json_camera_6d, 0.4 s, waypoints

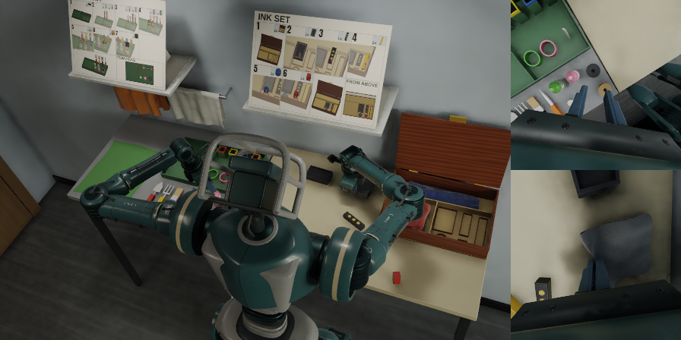R 357 71 1855, 19 55 81, 45 -78 43, 3. L -153 54 1764, 39 57 72, 36 63 -69, 31. Base. Camera 1512, -15 -65 -75
{"right": {"position": [0.357, 0.071, 1.855], "rotation": [-0.871, -0.288, 0.399, 0.454, -0.782, 0.427], "gripper": 0.003}, "left": {"position": [-0.153, 0.054, 1.764], "rotation": [0.847, -0.530, -0.039, 0.362, 0.629, -0.688], "gripper": 0.031}, "base": [0.000, 0.000, 0.000]}

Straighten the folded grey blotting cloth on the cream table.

{"right": {"position": [0.352, 0.053, 1.832], "rotation": [-0.871, -0.288, 0.397, 0.452, -0.787, 0.420], "gripper": 0.000}, "left": {"position": [-0.153, 0.054, 1.764], "rotation": [0.847, -0.530, -0.039, 0.362, 0.629, -0.688], "gripper": 0.031}, "base": [0.000, 0.000, 0.000]}
